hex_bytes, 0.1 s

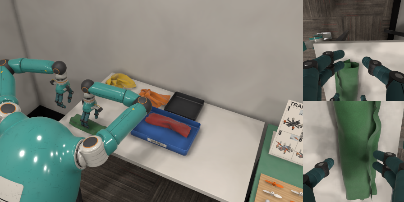R -280 1122 1168, -1 100 -2, -48 -3 -88, 71, tips 0 -45 146, 12 43 147, -12 43 147. L -431 1072 1257, 1 100 1, 50 -1 87, 32, tips 0 25 146, 12 -24 147, -12 -24 147. Base. Camera 1163, 3 64 77, 100 -5 0

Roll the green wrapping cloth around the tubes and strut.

7FE8028357FA80B7FC6E3800800800800800800800800800800800800800800800BF4800800800800800800800800800800800800
